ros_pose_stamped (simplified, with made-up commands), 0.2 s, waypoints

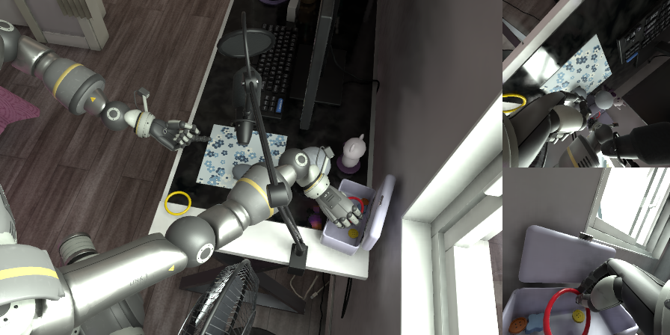R 812 -273 69, 44 -39 -81, -9 -92 39, 0, tips 13 32 105, 19 46 106, 4 44 105, -10 38 102, -23 40 92. L 602 102 153, 66 -64 39, -26 30 92, 0, tips 28 -66 79, 24 -92 102, 4 -34 54, -8 -32 49, -19 -31 46. Camera 382 -460 957, 29 42 -86, 83 -56 0
right_pose: {position: {x: 0.8122, y: -0.2729, z: 0.0689}, orientation: {x: 0.952, y: 0.000, z: 0.229, w: 0.205}}
right_gripper: {position: 0.0004}
right_thumb: {thumb_x: 0.0132, thumb_y: 0.0320, thumb_z: 0.1048}
right_index: {index_x: 0.0187, index_y: 0.0455, index_z: 0.1060}
right_middle: {middle_x: 0.0038, middle_y: 0.0445, middle_z: 0.1054}
right_ring: {ring_x: -0.0103, ring_y: 0.0378, ring_z: 0.1017}
right_little: {little_x: -0.0231, little_y: 0.0404, little_z: 0.0922}
left_pose: {position: {x: 0.6018, y: 0.1018, z: 0.1531}, orientation: {x: 0.503, y: 0.224, z: 0.313, w: 0.774}}
left_gripper: {position: 0.0000}
left_thumb: {thumb_x: 0.0278, thumb_y: -0.0658, thumb_z: 0.0794}
left_index: {index_x: 0.0241, index_y: -0.0920, index_z: 0.1021}
left_middle: {middle_x: 0.0044, middle_y: -0.0338, middle_z: 0.0542}
left_ring: {ring_x: -0.0084, ring_y: -0.0318, ring_z: 0.0495}
left_little: {little_x: -0.0186, little_y: -0.0315, little_z: 0.0457}

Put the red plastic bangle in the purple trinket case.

right_pose: {position: {x: 0.8142, y: -0.2717, z: 0.0529}, orientation: {x: 0.952, y: 0.000, z: 0.229, w: 0.204}}
right_thumb: {thumb_x: 0.0149, thumb_y: 0.0440, thumb_z: 0.1008}
right_index: {index_x: 0.0172, index_y: 0.0377, index_z: 0.1030}
right_middle: {middle_x: 0.0035, middle_y: 0.0409, middle_z: 0.1036}
right_ring: {ring_x: -0.0102, ring_y: 0.0383, ring_z: 0.1021}
right_little: {little_x: -0.0232, little_y: 0.0408, little_z: 0.0922}
left_pose: {position: {x: 0.6019, y: 0.1021, z: 0.1532}, orientation: {x: 0.503, y: 0.224, z: 0.313, w: 0.774}}
left_thumb: {thumb_x: 0.0277, thumb_y: -0.0654, thumb_z: 0.0797}
left_index: {index_x: 0.0240, index_y: -0.0910, index_z: 0.1027}
left_middle: {middle_x: 0.0044, middle_y: -0.0338, middle_z: 0.0541}
left_ring: {ring_x: -0.0084, ring_y: -0.0321, ring_z: 0.0496}
left_little: {little_x: -0.0185, little_y: -0.0315, little_z: 0.0457}
